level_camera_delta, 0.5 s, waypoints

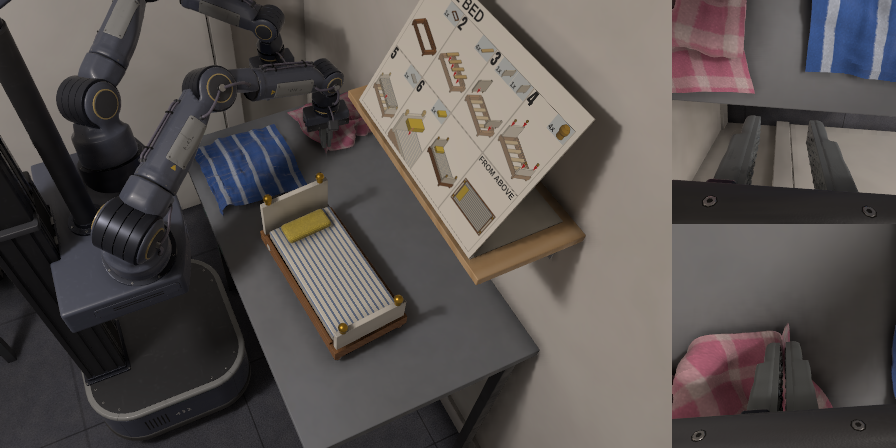R -16 1226 1173, 0 100 0, -95 0 -31, 3. L -157 1171 1303, 0 100 0, -91 0 -41, 35. Base. Camera 2019, 1 81 59, 100 -1 0

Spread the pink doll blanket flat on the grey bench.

R520489451500490500501 L569522515500500500500 B500500500
